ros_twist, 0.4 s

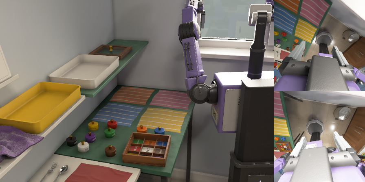R 388 -178 1261, 0 0 -100, 0 -100 0, 94. L 478 214 1299, 0 0 -100, 0 -100 0, 94. Base. Camera -1294 516 1709, 91 1 -41, 0 -100 -3

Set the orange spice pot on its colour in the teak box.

right_twist: {linear: {x: 0.000, y: 0.000, z: 0.000}, angular: {x: 0.00, y: 0.00, z: 0.00}}
right_gripper: {position: 0.094}
left_twist: {linear: {x: 0.000, y: 0.000, z: 0.000}, angular: {x: 0.00, y: 0.00, z: 0.00}}
left_gripper: {position: 0.094}
cmd_vel: {linear: {x: 0.010, y: 0.000}, angular: {z: 0.136}}
